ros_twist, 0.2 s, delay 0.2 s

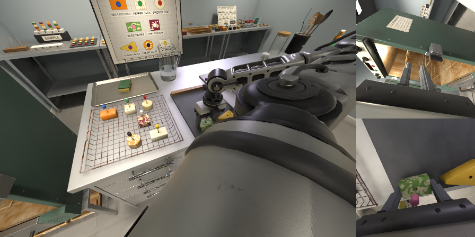R 191 -411 37, 0 0 -100, -54 -84 0, 69. L 398 215 140, 100 0 0, 0 0 -100, 22. Base. Head -54 48. Camera 87 -63 444, 40 -54 -74, -80 -59 0

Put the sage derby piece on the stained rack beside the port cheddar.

right_twist: {linear: {x: 0.016, y: 0.011, z: 0.146}, angular: {x: 0.00, y: 0.00, z: 0.00}}
right_gripper: {position: 0.065}
left_twist: {linear: {x: 0.000, y: 0.000, z: 0.000}, angular: {x: 0.00, y: 0.00, z: 0.00}}
left_gripper: {position: 0.022}
cmd_vel: {linear: {x: 0.000, y: 0.000}, angular: {z: 0.00}}
head: {pan: 0.00, tilt: 0.00}
